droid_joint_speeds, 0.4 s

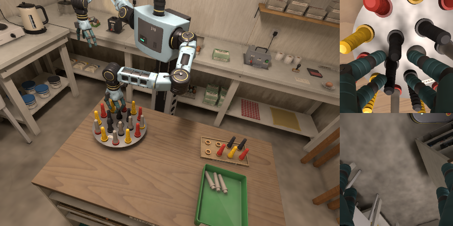R joints 28 120 -24 135 114 -77 -62, 310 -360 267, 0 0 -100, 0 100 0, 112, tips 19 -66 131, 19 66 131, -19 66 131, -19 -66 131. L joints 73 36 -81 97 -103 90 154, 478 123 130, 0 0 -100, -7 100 0, 26, tips 19 22 131, 19 -21 131, -19 -21 131, -19 21 131. Torso joints 792. Base. Camera 892 738 829, -60 -39 -70, -64 76 13

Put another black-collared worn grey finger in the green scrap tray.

[0.00, 0.00, 0.00, 0.00, 0.00, 0.00, 0.00, 0.00, 0.000, 0.000, 0.000, 0.000, 0.000, 0.000, 0.000, 0.000, 0.000, 0.000, 0.000, 0.000, 0.05, 0.42, 0.12, 0.11, 0.13, 0.07, -0.31, 0.76, 0.000, 0.000, 0.000, 0.000, 0.000, 0.000, 0.000, 0.000, 0.000, 0.000, 0.000, 0.000, 0.000, 0.000, 0.000, 0.000]
